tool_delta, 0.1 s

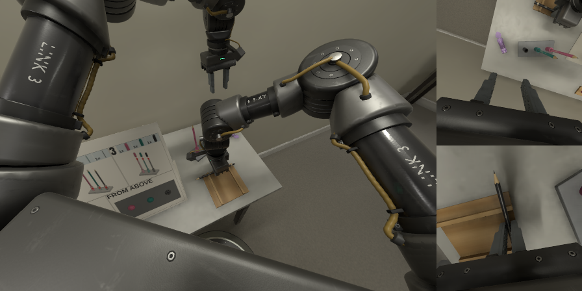R -8 530 286, 0 100 0, -42 0 91, 9. L 2 295 515, 1 100 -1, -86 0 -52, 46. Base. Head 14 52. Camera 550, 0 78 62, 100 0 0

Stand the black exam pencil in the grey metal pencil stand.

R500500500500500500491 L500500500 B500500500
